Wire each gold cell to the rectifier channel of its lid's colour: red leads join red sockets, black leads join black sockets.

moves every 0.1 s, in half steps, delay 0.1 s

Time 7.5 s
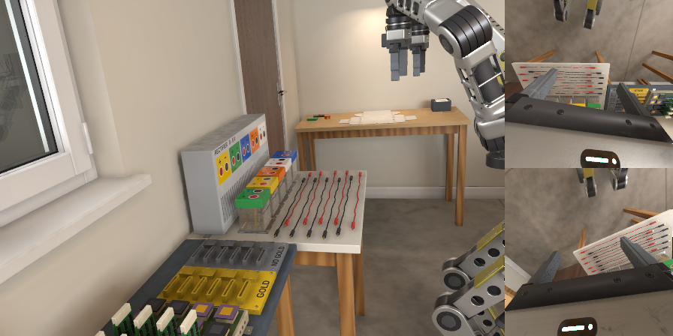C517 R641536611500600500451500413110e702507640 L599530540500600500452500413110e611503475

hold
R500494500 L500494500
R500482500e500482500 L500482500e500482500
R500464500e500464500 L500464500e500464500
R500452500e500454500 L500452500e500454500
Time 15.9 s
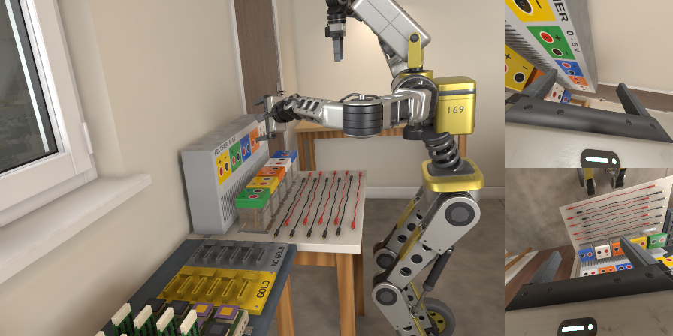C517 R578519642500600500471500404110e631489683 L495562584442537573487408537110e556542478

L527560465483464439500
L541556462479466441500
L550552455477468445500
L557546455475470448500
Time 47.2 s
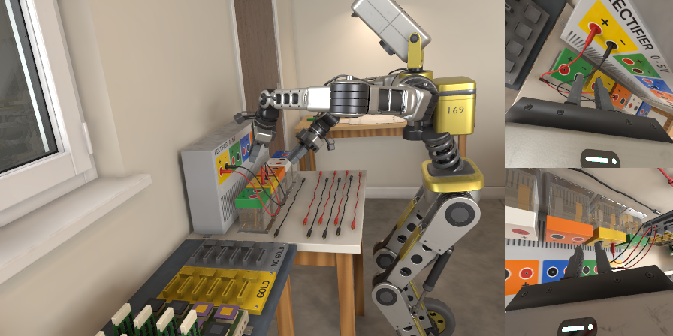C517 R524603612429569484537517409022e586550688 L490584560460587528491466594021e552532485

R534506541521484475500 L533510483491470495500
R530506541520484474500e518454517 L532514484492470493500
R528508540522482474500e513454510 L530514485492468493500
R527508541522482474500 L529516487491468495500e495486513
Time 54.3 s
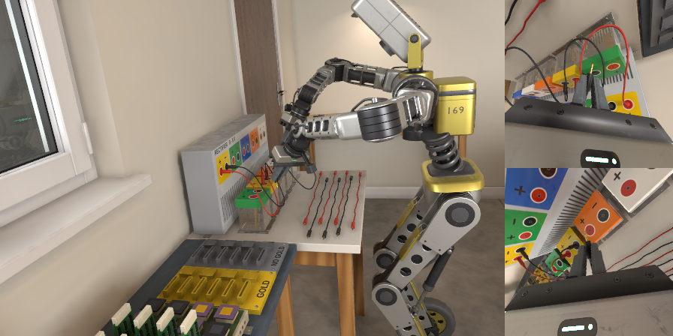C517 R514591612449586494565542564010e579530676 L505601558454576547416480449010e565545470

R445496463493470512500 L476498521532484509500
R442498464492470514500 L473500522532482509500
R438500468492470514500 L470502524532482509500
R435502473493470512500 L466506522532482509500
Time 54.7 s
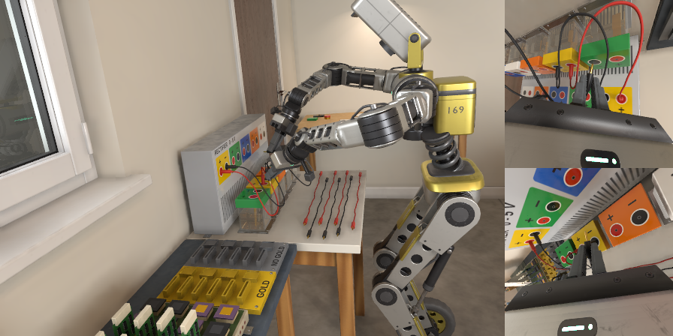C517 R503591604445581478545550574010e576534673 L500600562443560556424488436010e565549470

R436504483494474510500 L466510519530484508500
R441506491495478509500 L468512516524486507500
R454508499496486507500 L474510513513492505500
R468506502 L482508508505496503500
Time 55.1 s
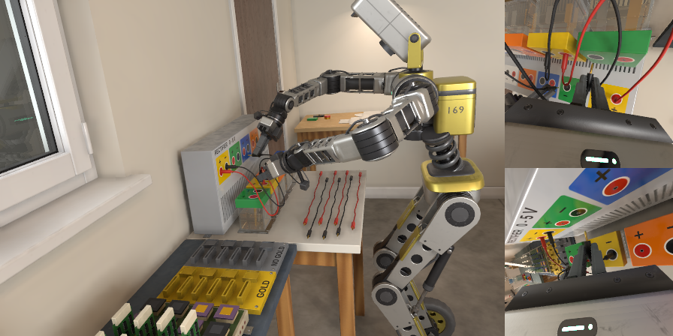C517 R489591600445575464526557578010e573542668 L493602567433545560433499426010e562557473

R484502504 L489504503
R492500502 L496502500502500501500
hold
hold
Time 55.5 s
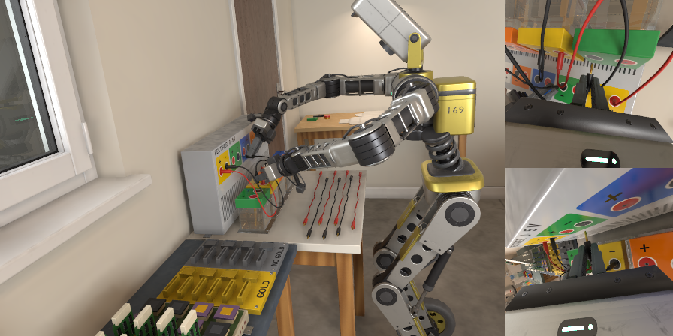C517 R484592601444574462523558578010e572545666 L490604568432542560434500425010e561559474

hold
hold
hold
hold
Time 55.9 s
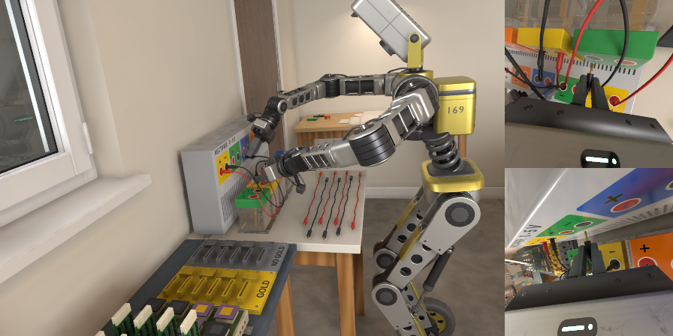C517 R484592601445574462523558578010e572545666 L490604568432542560434500425010e561559474

R500500500500498500500
R497500501 L499502502
R491500504 L499508502
R488498505 L499512502
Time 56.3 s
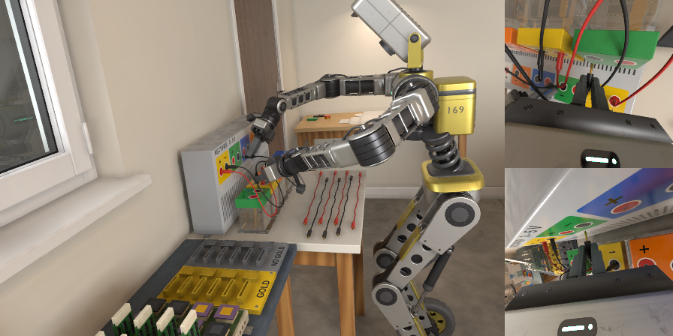C517 R484592601445574462523558578010e572545666 L490604568432542560434500425010e561559474

R486498504 L499512502
R486498504 L500514500
R485500505 L500516500
R486500504 L500516500
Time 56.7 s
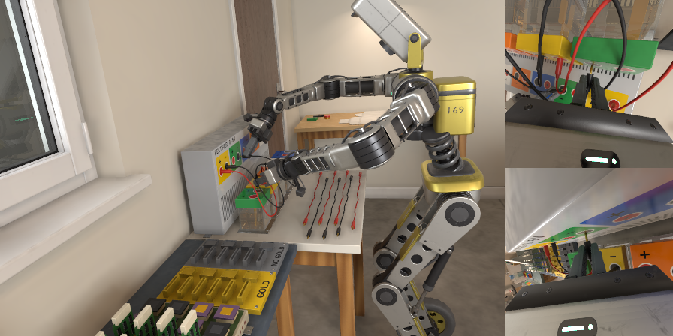C517 R481592602445574462523558579010e571546664 L490607568432542560434500425010e561561475

hold
hold
L500506500499500497500
hold
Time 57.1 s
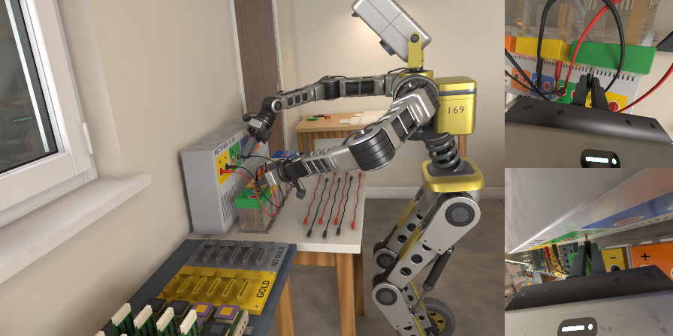C517 R480592602445574461523558579010e571547663 L490608568432541560434500425010e561562475

hold
R481500505 L500518500
R469500510 L500532500e497510505
R467500509 L500536500
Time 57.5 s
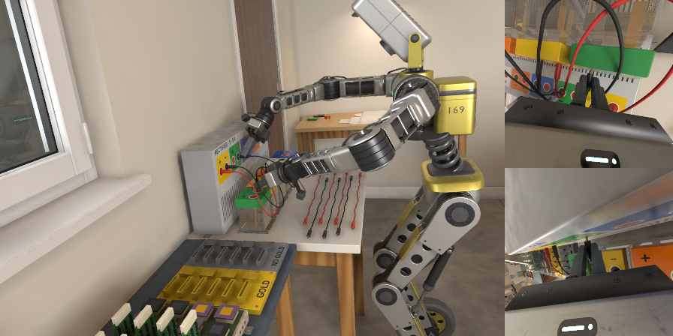C517 R479592603446575461523557579010e570547662 L490609568432542560434500425010e561562475

R467502509 L500538500
R469502510 L500534500
R477500507 L500530500
R491500504e502488508 L500514500e497502505
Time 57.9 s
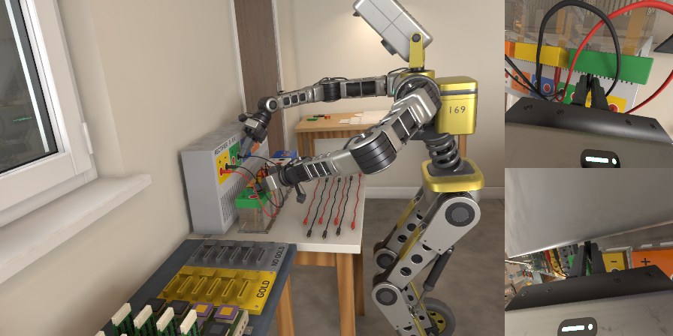C517 R478592603447575461523557579010e569548659 L490610568431539560434499425010e561564476

R503500499 L500498500e493480500
R507500500 L500494500e494480499
Le498492499
R505500499
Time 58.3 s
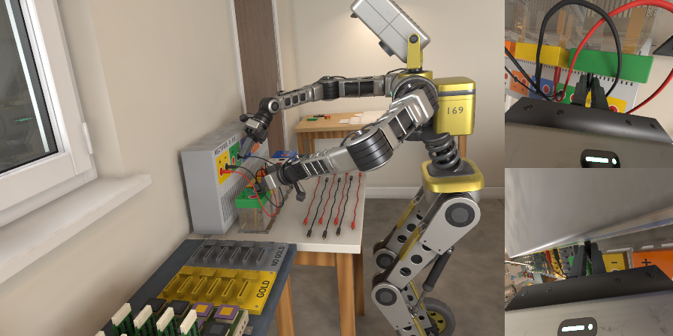C517 R478592603445574461522558578010e570547661 L490610568432543560434500425010e560562476

hold
hold
R507500500501500498511 L502494501502500501511
hold
hold
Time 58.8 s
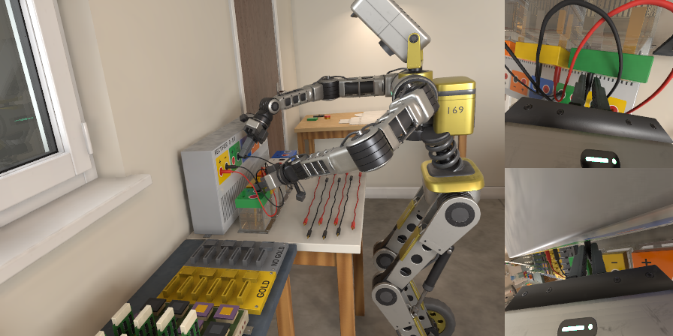C517 R478592603445574462523558578021e570546661 L490610568432542560434500425021e560562476

L501504498498500499500
R502498501 L502502497
R517486507 L514492488
R538476518500502500500 L529482478
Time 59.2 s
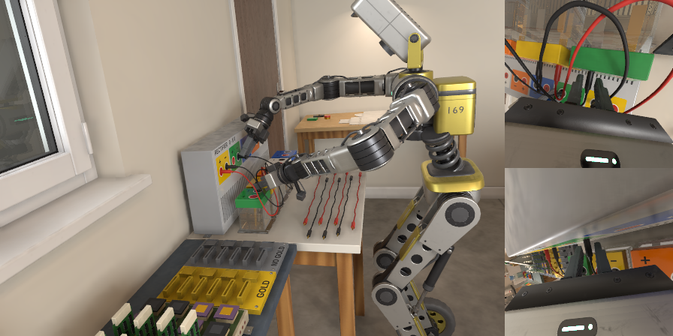C517 R479592603445574462523557579021e571545663 L490609568432542560434500425021e561561475

R564470533502510497500 L546476469489506498500
R581468548505520491500 L556478468478512494500
R583476556507528488500 L552482475471514490500
R579486558507532488500e542450550 L545490482468516488500
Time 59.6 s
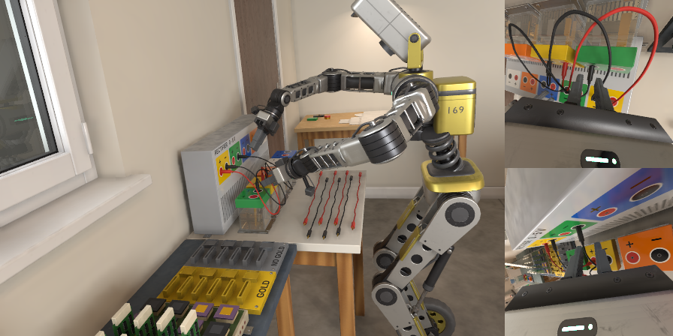C517 R493585611444577469533555577021e578536677 L500605561436550559430494429021e568553468

R574496560508534486500e540458542 L540496491466518487500
R569502559508534486500e535464532 L537500496466518487500
R563506558506534485500 L533502499466520487500
R562510557506532485500 L530504501466520487500
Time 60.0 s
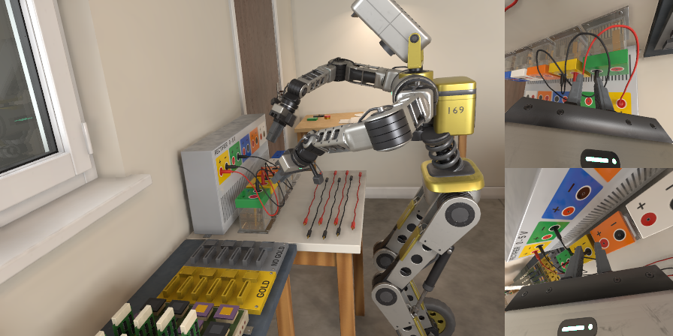C517 R507584622445582485552548570021e585529683 L508604559447567552422486439021e568549468

R560514556508532486500e516492512 L527506502467518490500e471478522
R558514555508534486500e522486518 L525508505467518490500
R555518556508534486500 L523510504465518489500
R555520556506532485500 L522510506466516487500
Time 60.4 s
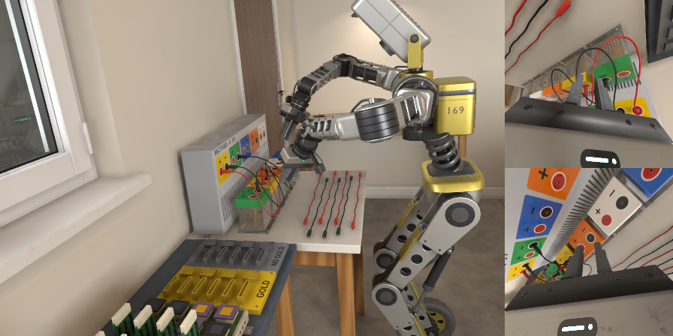C517 R520587633452588501572539557021e590526688 L514605560460582540413479455021e562544472

R554524555506532485500 L521512508468516488500
R552524554508532486500 L518514508467518490500
R549528550508532486500 L518516508467518490500
R548530552508534486500e511500509 L518516508468516488500
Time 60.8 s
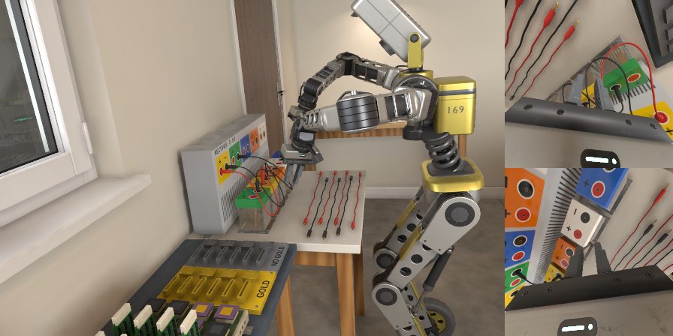C517 R531591645463592516587528539021e595526692 L518607561471593523407478472021e553541481

R548534552508534486500e509502508 L518518508466516487500
R547536551508532486500e510508511 L517520510465518489500
R544542547508532486500e506516510 L516522512467518490500
R543544546507532488500e506518510 L516526512468518488500
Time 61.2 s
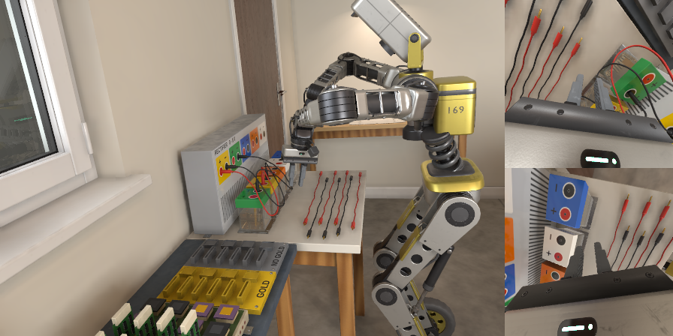C517 R541598656478593528597518518021e597527694 L522611563481598502402481490021e545538494

R540548547507534488500e504518509 L516528509468518488500
R538554546506534485500 L516530509467518490500
R536562542506532485500 L516536509467516490500
R534568536508532486500 L514540508467516490500
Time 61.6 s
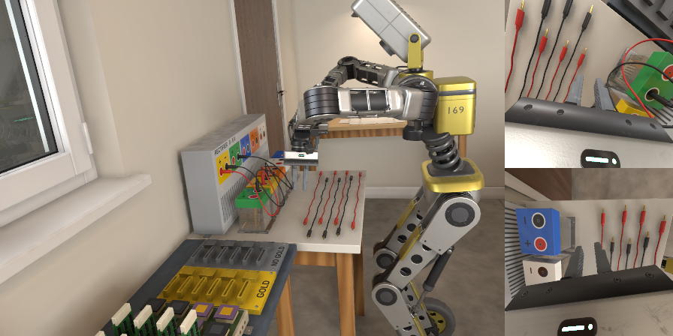C517 R550609666495593536600508494021e597531696 L525617565488597480401489506021e538538509

R527570530506528490500 L512540507471516490500
R517568519505522491500 L509540505477512491500
R510554511503512495500 L506532501487506495500
R502536504 L504522500
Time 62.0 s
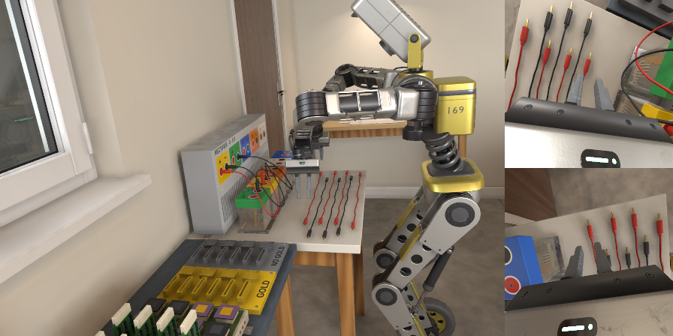C517 R556623672511591540597500474021e595540695 L528625567492591460402499518021e535543524

R500518500e495506497 L503510499
R500508500e494496494 L500504500
Re496496495
hold
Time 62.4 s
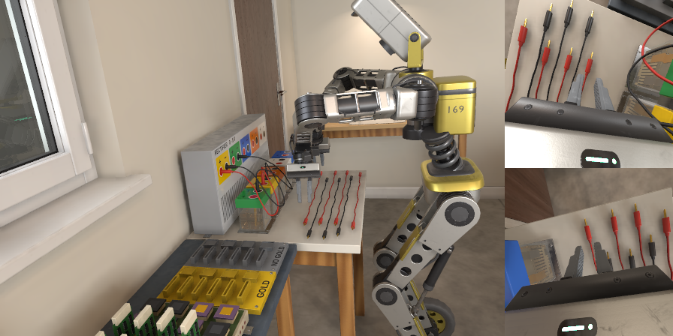C517 R556629673512591540596500472021e593542694 L528628567492591459402500519021e534545526

hold
hold
R507526523500498500500e513518513 L498528480500508500500
R514550543500496500500e529542526 L496554460500514500500
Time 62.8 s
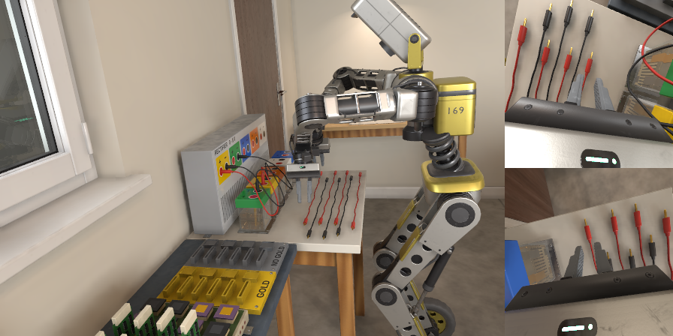C517 R556629673512591540596500473021e593541694 L528628567492591459402500519021e534545525

R514556543 L497558459
R508544530 L494546471
R504534516 L496534484
R501524505 L497524494
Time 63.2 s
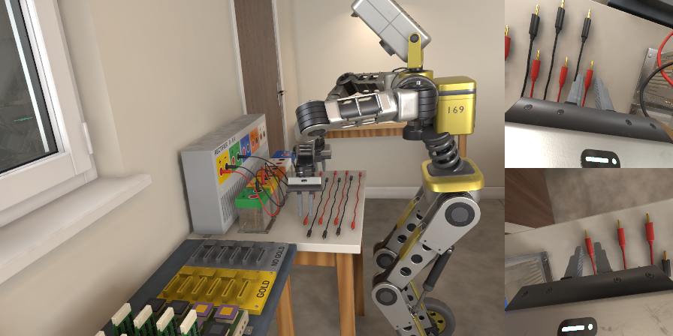C517 R559639681511591541597499474021e597549698 L527639559490591459403500525021e535550521

R500514500 L500514500
R500506500 L500506500
hold
R500504500
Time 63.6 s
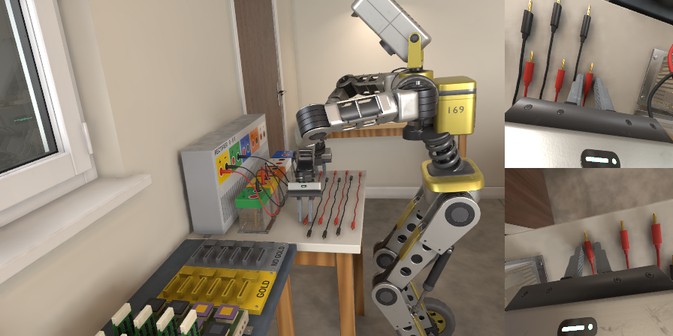C517 R559642682511591541597500474021e597551698 L527642558489591459403500525021e535551521

R500504500500500500479 L500504500500500500478
hold
hold
hold
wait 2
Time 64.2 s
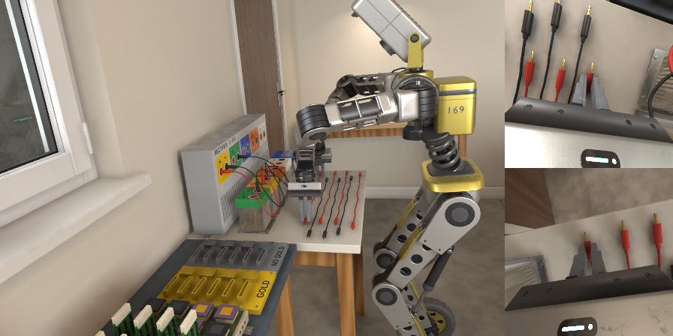C517 R559642682511591541597500474010e597551698 L527642558489591459403500525010e535552521

R503472495 L500480500
R503442488500498500500 L501456498e500468488
R495414476498492503500e506480506 L499436497508496502500e504454470
R490408466496484507500e514452508 L496430495518490506500e513452447
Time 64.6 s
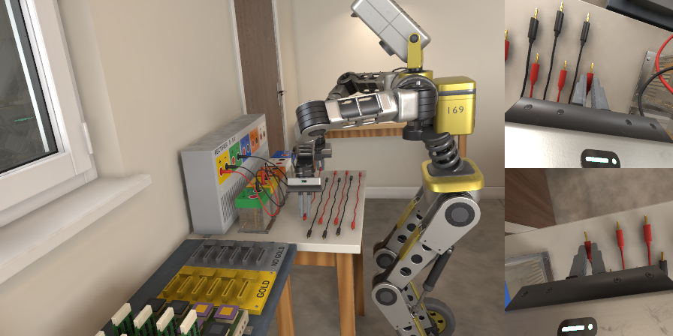C517 R559634680510591541597500476010e598548699 L527636558489591460403500525010e535549520

R480410451494476510500e502444497 L491430495525486508500
R473418440494472510500 L490436494528484507500
R466430431494472510500 L484442495530484508500
R463440429494470510500 L482450494531484511500
